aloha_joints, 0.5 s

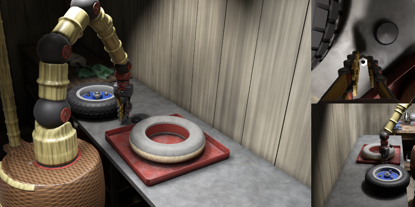R joints -14 11 37 96 0 36 -12, 536 124 50, 0 0 -100, 43 -90 0, 16. Torso joints 250. Base. Camera -600 -960 849, 72 55 -42, 62 -78 3
[-0.239, 0.189, 0.650, 1.671, -0.001, 0.621, -0.204, 0.12, 0.250, 0.000, 0.000, 0.000]

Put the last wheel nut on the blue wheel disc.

[-0.254, 0.105, 0.562, 1.667, 0.006, 0.802, -0.748, 0.00, 0.250, 0.000, 0.000, 0.000]
